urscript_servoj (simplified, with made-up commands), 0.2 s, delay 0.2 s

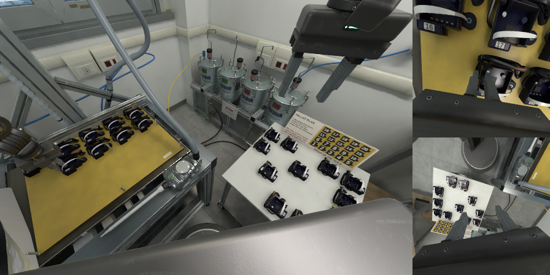R joints 162 35 -113 126 -73 59 -158, 330 -239 1308, 0 0 -100, 42 91 0, 62. L joints 100 62 -125 79 -62 6 -37, 512 581 903, 8 5 -100, 57 -82 1, 14. Torso joints 773. Base. Head -9 51. Camera 125 -12 1463, 62 -10 -78, -17 -99 0
right: servoj([2.8296, 0.6137, -1.9761, 2.2018, -1.2800, 1.0259, -2.7508])
right: rq_move(112)
left: servoj([1.7475, 1.0756, -2.1737, 1.3775, -1.0873, 0.0969, -0.6383])
left: rq_move(222)
set_torso([0.773])
set_base([0.000, 0.000, 0.0000])
set_head([-0.1658, 0.8949])

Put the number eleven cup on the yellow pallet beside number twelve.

right: servoj([2.8303, 0.6157, -1.9761, 2.2037, -1.2801, 1.0258, -2.7506])
left: servoj([1.8367, 1.0840, -2.1577, 1.4033, -1.1941, 0.1112, -0.6385])
set_base([0.000, 0.000, 0.0002])
set_head([-0.1676, 0.8944])
